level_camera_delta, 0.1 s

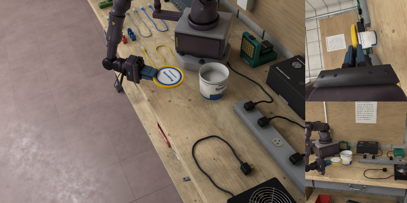R -71 786 847, 92 7 -40, -7 100 2, 8. Camera 908, -7 74 67, 100 9 0

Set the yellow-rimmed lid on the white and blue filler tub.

R548476500500488504492
